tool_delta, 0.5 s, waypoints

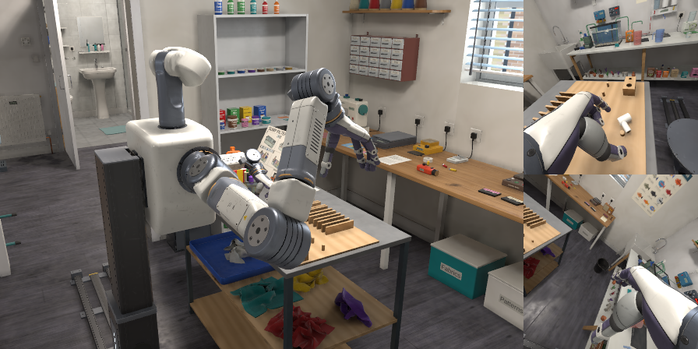R 189 344 1037, 0 100 0, 88 0 48, 96, tips 15 -12 123, 21 106 124, 4 106 125, -13 107 122, -28 104 102. L 8 751 1781, -14 89 -44, -87 10 48, 49, tips 15 -3 124, 15 -91 125, 7 -43 74, -10 -40 66, -21 -39 59. Base. Camera 869, 0 33 95, 100 1 0

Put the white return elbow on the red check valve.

R500500500t500500500 L501460574507515486502t500501500i500499500m500500500l500500501 B500500500
